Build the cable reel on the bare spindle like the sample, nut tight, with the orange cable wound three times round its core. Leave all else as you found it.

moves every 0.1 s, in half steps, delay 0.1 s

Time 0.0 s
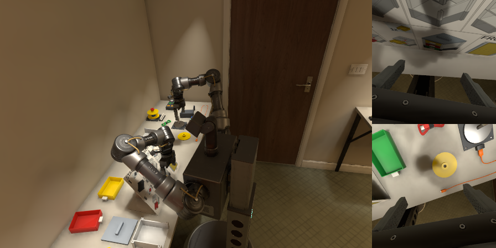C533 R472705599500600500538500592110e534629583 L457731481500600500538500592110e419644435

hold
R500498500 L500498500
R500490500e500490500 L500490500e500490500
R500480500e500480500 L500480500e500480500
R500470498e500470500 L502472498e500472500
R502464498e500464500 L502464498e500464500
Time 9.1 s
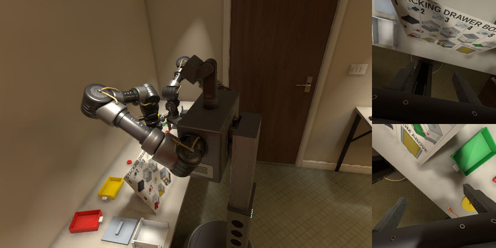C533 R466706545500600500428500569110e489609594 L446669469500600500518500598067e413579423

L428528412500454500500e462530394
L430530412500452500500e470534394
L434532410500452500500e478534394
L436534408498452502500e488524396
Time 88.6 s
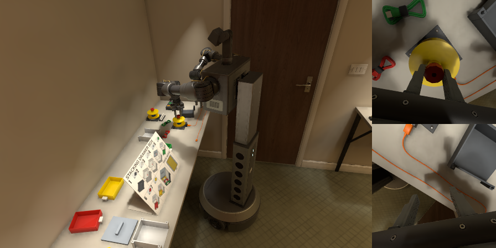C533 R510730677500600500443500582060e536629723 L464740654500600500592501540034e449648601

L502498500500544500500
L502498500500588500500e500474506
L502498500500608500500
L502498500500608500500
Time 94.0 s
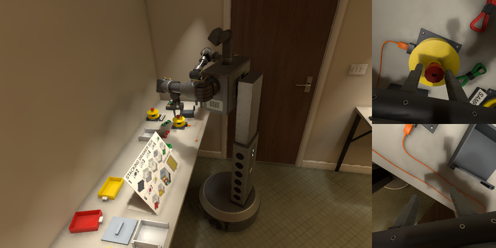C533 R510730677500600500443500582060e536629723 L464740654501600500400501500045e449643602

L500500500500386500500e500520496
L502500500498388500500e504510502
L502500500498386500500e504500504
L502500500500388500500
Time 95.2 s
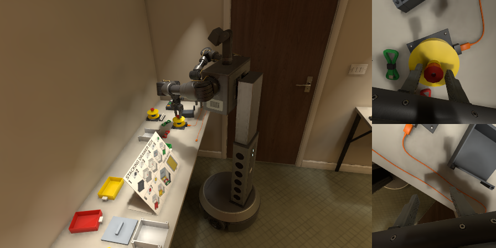C533 R510730677500600500443500582060e536629723 L464740654500600500575500434045e449648601

L500500500500386500500e502502502
L502500500500384500500e502502502
L500500500500386500500e500498500
L500500500500386500500
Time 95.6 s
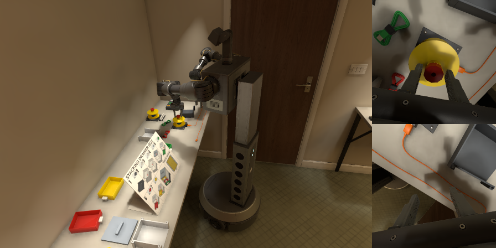C533 R510730677500600500443500582060e536629723 L464740654499600500600501509045e449648601

L500498500500410500500
L500500498500452498500
hold
hold
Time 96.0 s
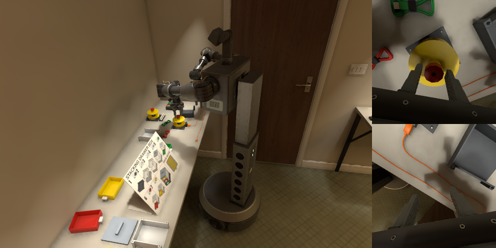C533 R510730677500600500443500582060e536629723 L464740654500600500583500556045e449650600

hold
L502500500500500500460
L502500500500500502460
L500500500500500500460
L500498500500500500462
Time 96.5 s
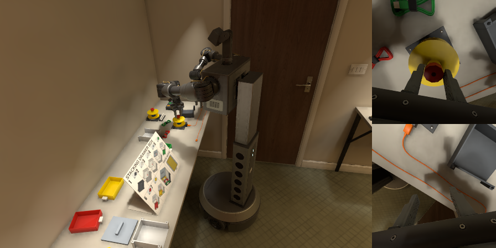C533 R510730677500600500443500582060e536629723 L464740654500600500583501556035e449650600

hold
hold
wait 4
L500498500500546500500e500482506
L500498500500592500500
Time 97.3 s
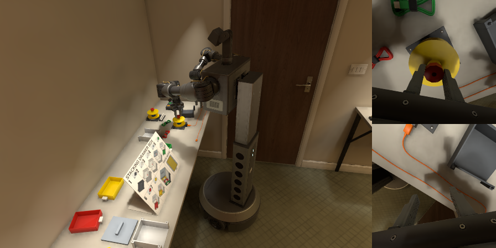C533 R510730677500600500443500582060e536629723 L464740654500600500582500557034e449650600

L500498500500614500500
L502498500500614500500
L502498500500616500500e502466510
L502498502500616500500
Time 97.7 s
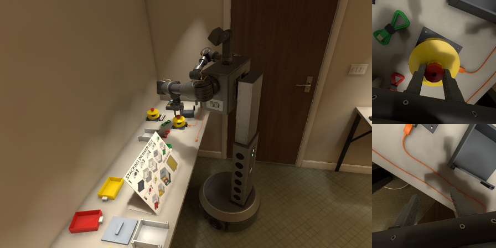C533 R510730677500600500443500582060e536629723 L463740654500600500599500489034e449645602

L502498500500616500500
L502498500500616500500e506468510
L504498500500614500500
L504498500500616500500
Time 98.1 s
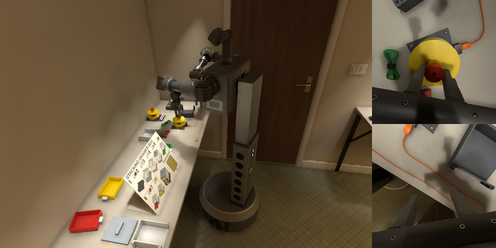C533 R510730677500600500443500582060e536629723 L463740654500600500560500420034e450639604

L504498500500614500500e506482506
L504498500500616500500e502494502
L504498500500616500500e500500500
L504498498500616500500e500498502
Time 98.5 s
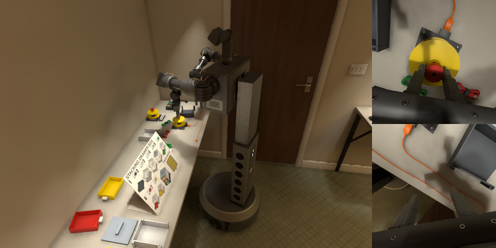C533 R510730677500600500443500582060e536629723 L463740654500600500483500401034e451635605

L504498498500616500500e500498500
L504498498500616500500e500500502
L504498498500616500500e502496502
L502498498500614500500e502496502
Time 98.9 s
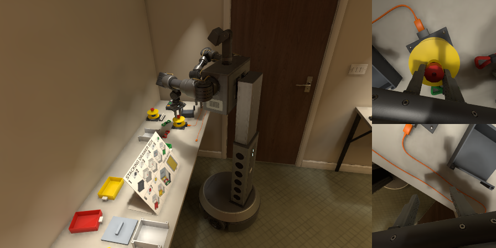C533 R510730677500600500443500582060e536629723 L463740655500600500416500446034e451635605

L502498498500614500500e500502502
L502498498500616502500e500504502
L502498498500616502500e500500498
L502498498500614500500e502498504
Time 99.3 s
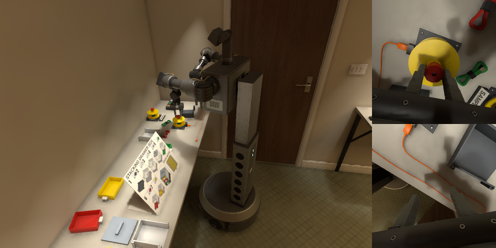C533 R510730677500600500443500582060e536629723 L464740655501600500403501524034e451635606

L502498498500614500500e500502500
L500498498500616500500e498504496
L500498498500614500500
L500498498500616500500
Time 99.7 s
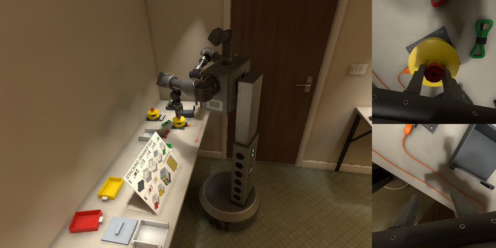C533 R510730677500600500443500582060e536629723 L464741654500600499451501587034e452635606

L500498498502616500500
L500498498502608500500
L500498500500570500500
L500498500500528500500
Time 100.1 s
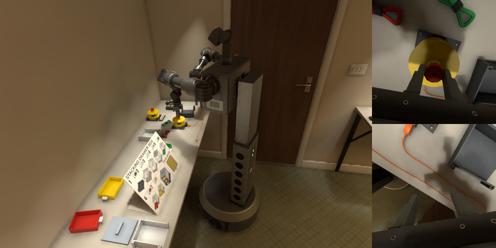C533 R510730677500600500443500582060e536629723 L464741654500600499528501596034e454630608

hold
hold
hold
L500498500500500500511
hold
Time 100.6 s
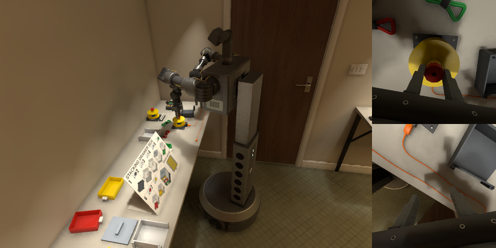C533 R510730677500600500443500582060e536629723 L464741654500600499540501592034e455629609

hold
hold
L500500500500476500500
L500500500500436500500
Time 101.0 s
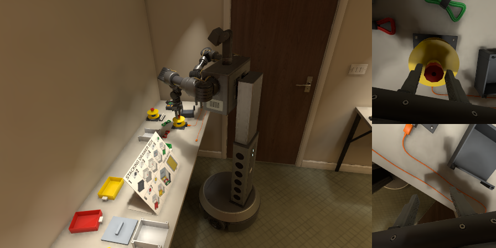C533 R510730677500600500443500582060e536629723 L464740654500600499539501592045e455629609

L500500498502406500500
L500500498500392500500
L500500498500392500500
L502502500500392500500
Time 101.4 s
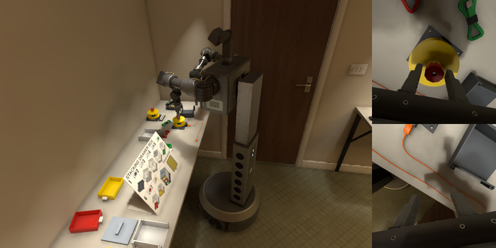C533 R510730677500600500443500582060e536629723 L464740654500600500474500597045e452633606

L500500500500390500500
L502500500500392500500
L500500500500390500500
L500500500500390500500
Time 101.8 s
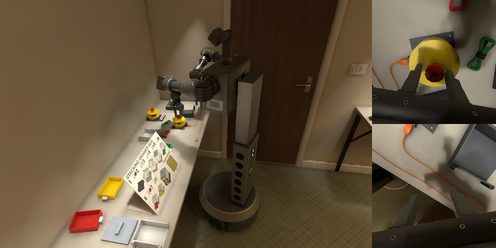C533 R510730677500600500443500582060e536629723 L464740654500600500414500551045e450639604

L500500500500392500500
L500500500500392500500
L500500498500390500500
L500500498500390500500e500518498
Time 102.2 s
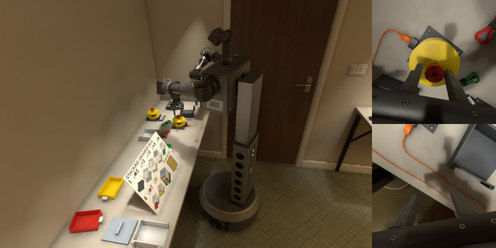C533 R510730677500600500443500582060e536629723 L464740654501600500403501476045e449646601

L500500500500392500500e502508502
L500500500500392500500e500500500
L502500500500392500500e500500500
L500500500500392500500e500500500
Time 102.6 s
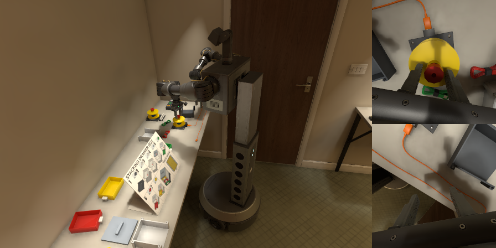C533 R510730677500600500443500582060e536629723 L464740654500600501447501415045e448648600

L500500500500390500500e502498504
L500500500498390500500e504502502
L500498500500392500500e502500504
L502500500500392500500e500498500
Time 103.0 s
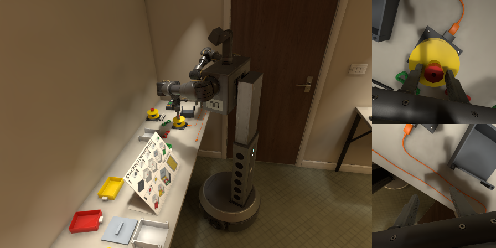C533 R510730677500600500443500582060e536629723 L464741654500600500521500402045e449648601

L500498500500392500500e500498500
L500500498500392500500e500502500
L500500498500390500500e500502500
L500500498500390500500e500498500
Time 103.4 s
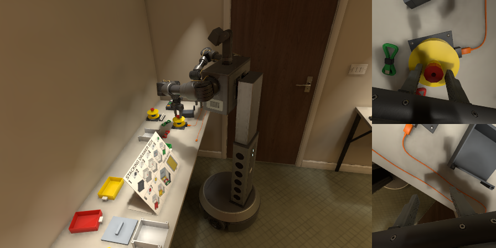C533 R510730677500600500443500582060e536629723 L464740654500600500583500444045e449648601

L500500500500414500500
L500500500500456500500
hold
hold
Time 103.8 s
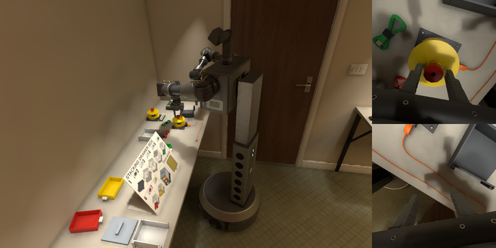C533 R510730677500600500443500582060e536629723 L464740654500600500600500490045e449649601

hold
L500500500500500500460
L500500500500500500460
L500500500500500500460
L502498500500500500464
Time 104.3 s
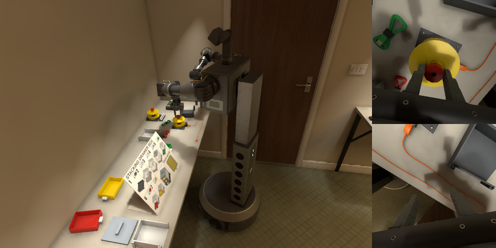C533 R510730677500600500443500582060e536629723 L463741654500600500600500490035e449649601

hold
hold
L502500500500524500500e500488504
L502500500500564500500
L502500500500596500500
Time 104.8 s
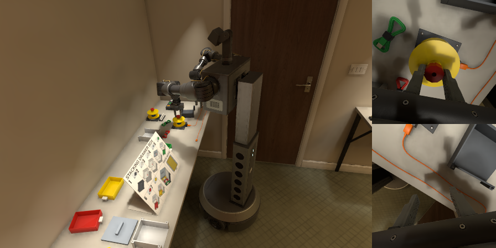C533 R510730677500600500443500582060e536629723 L463741654499600500598500479035e449648601

L502500500500606500500
L502500500500610500500e504468512
L502500500500610500500
L502500500500610500500
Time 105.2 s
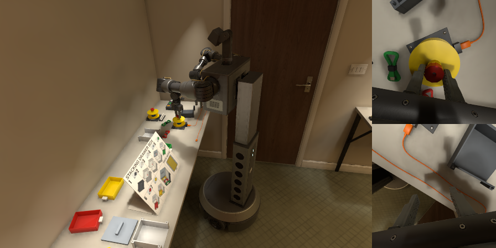C533 R510730677500600500443500582060e536629723 L463741654500600500557500418035e449642603

L502500500500610500500
L504500500500610500500
L504500500500610500500
L504500498500608500500e506482508
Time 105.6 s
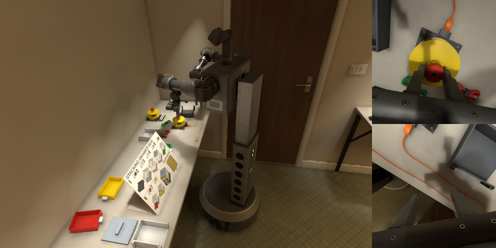C533 R510730677500600500443500582060e536629723 L463741654500600500484500401035e450637605

L504500498500610500500e502494504
L502500498500610500500e498506500
L502500498500610500500e500504502
L502500498500608500500e502498502
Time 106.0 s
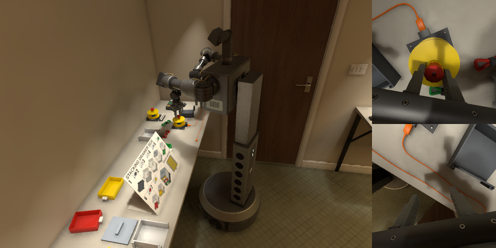C533 R510730677500600500443500582060e536630723 L463741654500600500419501441035e451635606

L502500498500610500500e502498504
L502500498500610500500e500502500
L502500498500608500500e500504502
L502500498500610500500e500502498
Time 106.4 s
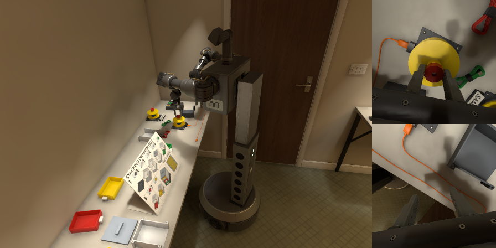C533 R510730677500600500443500582060e536629723 L464741654501600500401501514035e451634606

L502500498500608500500e500504502
L502500498500608500500e500500498
L502500498500610500500e500500498
L500500498500608500500e500500498
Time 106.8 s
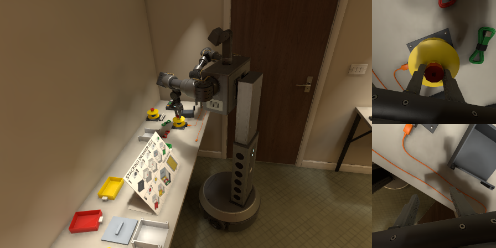C533 R510730677500600500443500582060e536630723 L464741654500600500439501579035e452635606

L500500498500608500500e502496502
Re496492498 L500500498500610500500
L500500498500610500500
L500500500500586500500
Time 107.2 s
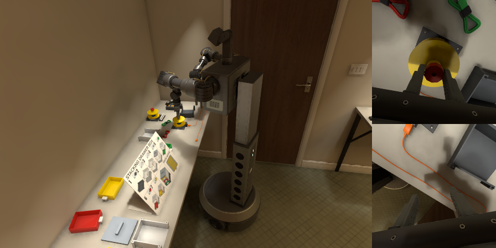C533 R510730677500600500443500582060e536629723 L464741654500600499512501599035e452633607

L500498500500544500500
hold
hold
L500498500502500500510
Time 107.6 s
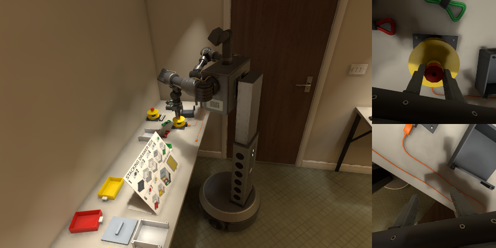C533 R510730677500600500443500582060e536629722 L464741654500600499540501591035e454630608

hold
hold
hold
L500500500500492500500
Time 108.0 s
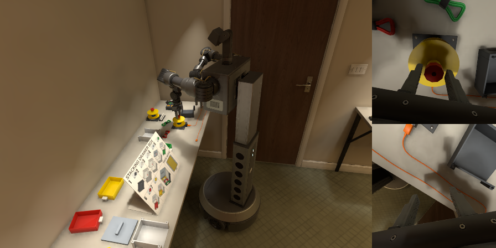C533 R510730677500600500443500582060e536628722 L464741654500600500541500591045e454630608

L500500500500456500500
L500500500500418500500
L500502498500396500500
L500500498500392500500
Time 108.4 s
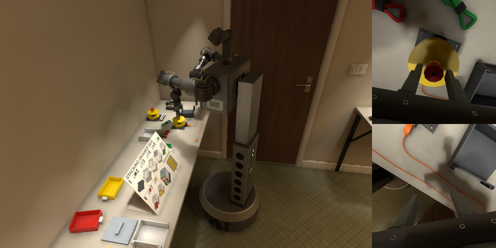C533 R510730677500600500443500582060e536629722 L464741654500600500503500600045e453632607

L500500498500392500500
L500500500500390500500
L502500500500390500500
L500500500500390500500
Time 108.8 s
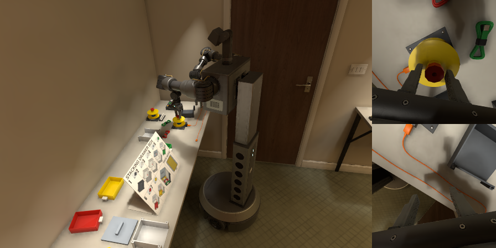C533 R510730677500600500443500582060e536629722 L464741654500600500433500574045e450638604

L500500500500390500500
L500500500500390500500
L500500500500392500500
L500500500500392500500
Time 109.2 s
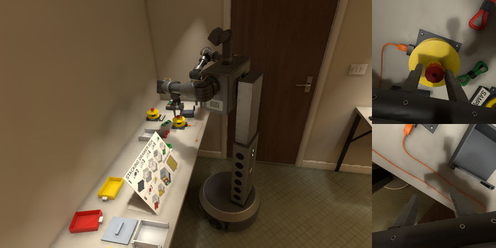C533 R510730677500600500443500582060e536629722 L464741654500600500400500505045e449645602

L502500500500390500500e500516496
L500500500500390500500e500506498
L500500500500392500500e500498500
L500500500500392500500e500498500
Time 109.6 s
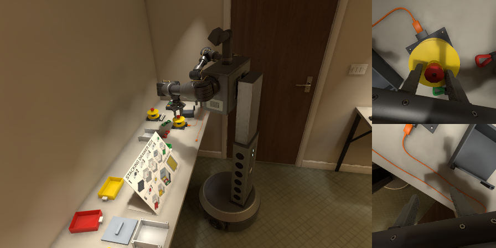C533 R510730677500600500443500582060e536628722 L464741654500600500425500434045e449648601

L500500500500390500500e500498502
L500500500500392500500e500498502
L500500500500392500500e500500500
L500498500500392500500e500500500
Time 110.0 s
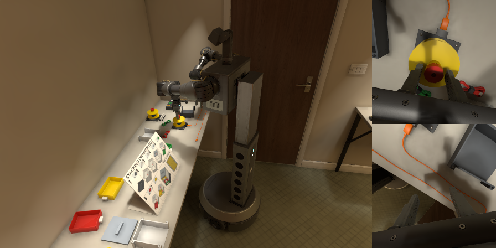C533 R510730677500600500443500582060e536629722 L464741654500600500492500400045e449648601

L502500498500392500500e500502500
L502500498500390500500e500502500
L500500500500390500500e502500502
L500500500500392500500e502502502
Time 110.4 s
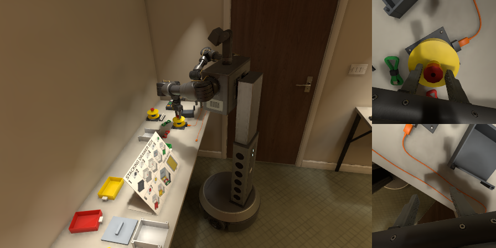C533 R510730677500600500443500582060e536629722 L464741654500600500564500423045e449648600

L500500500500392500500e502498504
L500500500500398500500
L500498500500432500500
hold
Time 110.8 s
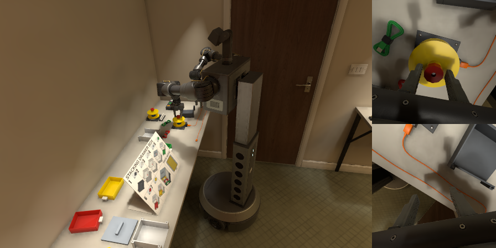C533 R510730677500600500443500582060e536629722 L464741654500600500599500485045e449649601

hold
L500500500500500500500
L500500500500500500460
L500500500500500500460
L500500500500500500460
hold
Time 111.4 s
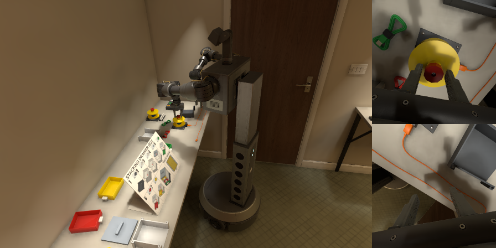C533 R510730677500600500443500582060e536629722 L464741654499600500600501490044e449650600

L502500498500500498490
L502500498500500498490
L502500500500524500490
L502500500500564500500e500478506
